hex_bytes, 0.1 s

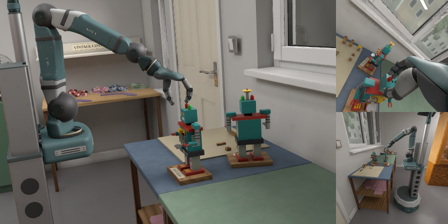R 20 275 1403, 15 99 -2, 98 -15 -15, 39, tips 15 20 124, 24 74 125, 7 74 125. Base. Camera 557, -2 22 98, 100 8 0

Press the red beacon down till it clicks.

8038067EA80080080095F800800800800800800800800800800800800
